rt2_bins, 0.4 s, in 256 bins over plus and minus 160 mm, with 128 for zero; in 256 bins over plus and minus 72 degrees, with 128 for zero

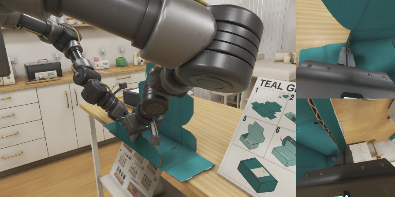R 445 -32 941, 0 63 -78, -100 0 -1, 3. L 542 121 923, 69 -24 -68, -34 -94 -1, 2. Base. Camera 111 -651 1271, 52 81 -28, 84 -55 -5

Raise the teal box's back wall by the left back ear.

0 128 128 128 128 128 129 205 128 128 128 128 128 128 255 128 128 128
